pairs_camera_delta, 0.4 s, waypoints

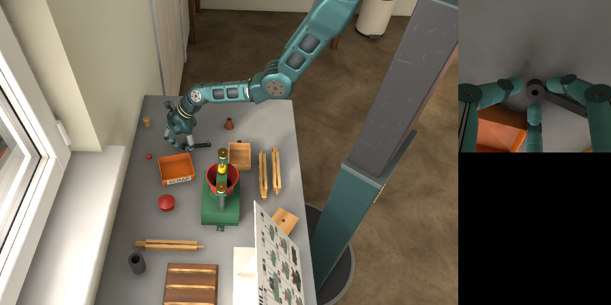R -161 -32 1333, -2 63 78, 99 -7 9, 34, tips 0 -25 152, 22 13 152, -22 13 152. Base. Camera 1042, 3 -63 -78

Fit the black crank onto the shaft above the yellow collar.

position x=+0 y=+4 z=+5 rotation rx=+0.1 ry=-0.1 rz=+0.1 grip=-3 thumb thumb_x=+0 thumb_y=+2 thumb_z=+0 index index_x=-2 index_y=-1 index_z=+0 middle middle_x=+2 middle_y=-1 middle_z=+0 | base forward=+0 left=+0 turn_left=+0.0
